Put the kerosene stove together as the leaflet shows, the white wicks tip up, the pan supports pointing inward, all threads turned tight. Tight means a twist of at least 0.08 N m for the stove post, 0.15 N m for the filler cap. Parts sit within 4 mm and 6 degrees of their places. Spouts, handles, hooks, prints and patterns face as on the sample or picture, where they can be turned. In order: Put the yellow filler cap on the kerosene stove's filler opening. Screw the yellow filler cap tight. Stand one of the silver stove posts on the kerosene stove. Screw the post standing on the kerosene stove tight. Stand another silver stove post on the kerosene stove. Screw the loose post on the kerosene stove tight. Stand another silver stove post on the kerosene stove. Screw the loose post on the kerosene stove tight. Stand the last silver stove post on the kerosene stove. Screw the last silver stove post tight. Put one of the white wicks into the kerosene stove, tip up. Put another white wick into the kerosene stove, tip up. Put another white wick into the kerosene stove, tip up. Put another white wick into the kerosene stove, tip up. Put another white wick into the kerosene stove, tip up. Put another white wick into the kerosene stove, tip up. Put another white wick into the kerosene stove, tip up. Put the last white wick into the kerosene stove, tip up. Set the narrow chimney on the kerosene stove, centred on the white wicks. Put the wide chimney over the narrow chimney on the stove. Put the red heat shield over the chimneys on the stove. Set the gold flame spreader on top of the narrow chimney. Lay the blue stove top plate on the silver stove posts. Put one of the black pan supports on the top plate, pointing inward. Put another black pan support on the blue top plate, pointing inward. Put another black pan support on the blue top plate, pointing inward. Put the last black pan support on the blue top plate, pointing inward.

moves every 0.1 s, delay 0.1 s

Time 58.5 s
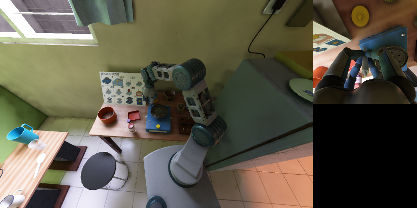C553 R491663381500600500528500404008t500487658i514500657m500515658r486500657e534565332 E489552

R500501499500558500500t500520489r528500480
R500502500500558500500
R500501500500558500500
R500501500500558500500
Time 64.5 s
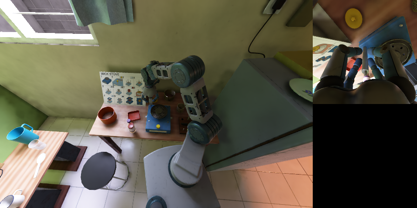C553 R492663381500600500522500403027t500477657i523500657m500523657r477500658e532562333 E489552

R500499500500487500500
R500500500
hold
hold
R500500500500503500500t500511500i489500500m500490500r511500500
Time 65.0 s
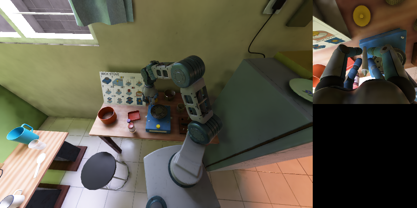C553 R492663381500600500542500409027t500477657i523500657m500523657r477500658e532562333 E489552

R500500500500506500500t500506497i491500496m500491496r509500496
R500500500500510500500t500504500i496500500m500496500r504500500
R500500500500517500500t500504500i496500500m500498500r505500500
R500499500500532500500t500505499i492500497m500492497r509500497
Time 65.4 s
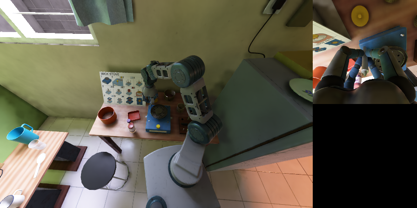C553 R492663380500600500534500406014t500484656i516500656m500516656r484500656e532562333 E489552

R500500500500546500500t500514492i478500487m500478487r523500487
R500500500500553500500t500521485i468500476m500467476r533500475e502501499
R500500500500555500500
R500499500500555500500i469500477m500468477r532500476
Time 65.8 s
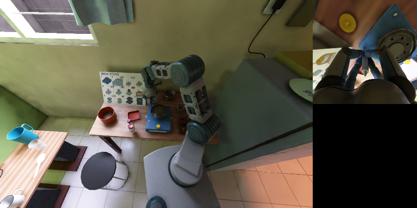C553 R492663380500600500476500403009t500487656i514500656m500515656r486500657e533562333 E489552

R499499500500555500500r532500476
R499499500500555500500t500519488i469500477
R499499500500555500500
R499499500500555500500
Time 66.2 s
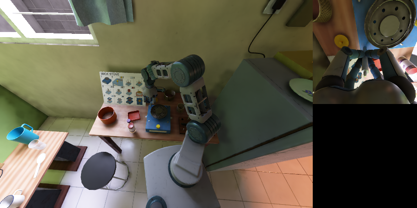C553 R492663380500600500413500450008t500487655i514500656m500514656r486500656e532561333 E489552

R499499500500555500500
R499499501500555500500
R499499501500555500500
R499499501500555500500e500501500
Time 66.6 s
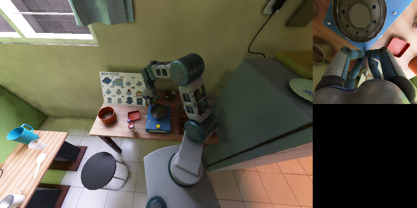C553 R492663380500600500404500528008t500487655i514500656m500514656r486500656e531560333 E489552

R499499501500555500500
R500499501500554500500
R500499501500555500500
R500499501500555500500
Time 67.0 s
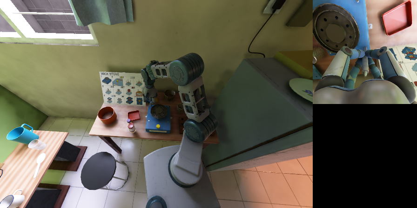C553 R492663380500600500453500588008t500487655i513500656m500514656r486500656e531559333 E489552

R500499501500555500500
R500499501500555500500
R500499501500555500500
R500499501500555500500
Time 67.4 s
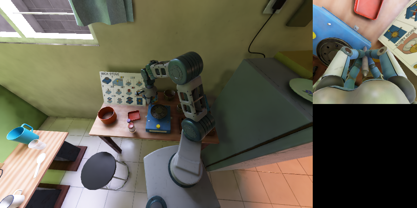C553 R492663380500600500531500595008t500487655i513500656m500514656r486500656e529558333 E489552

R500499501500555500500e501500500
R500499501500555500500
R501499501500555500500
R500499501500555500500
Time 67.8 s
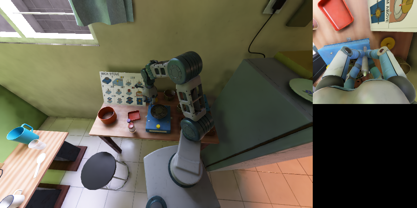C553 R491663380500600500590500544008t500487655i513500656m500514656r486500656e529558333 E489552

R501499500501555500500t500518489r533500475
R501499500501555500500
R500499500500552500500
R500499500500533500500
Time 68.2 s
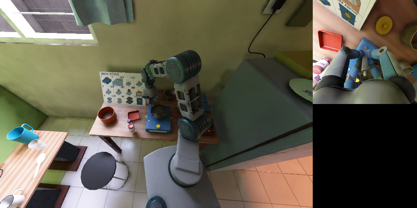C553 R492663380500600500594500466008t500487655i513500656m500514656r486500656e527557333 E489552

R500499500500512500500
hold
hold
hold
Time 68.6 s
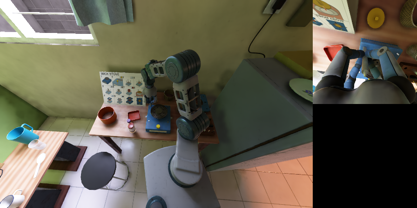C553 R492663380500600500580500441008t500487655i513500656m500514656r486500656e527557333 E489552

hold
R500498500
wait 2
R500498500500498500500t500509495i483500490m500482490r518500489
R500497500500493500500t500499500i499500500m500499500r499500500
R500497500500475501500t500498500i502500500m500502500r498500500
R500498500501456501500t500496500i504500500m500504500r496500500
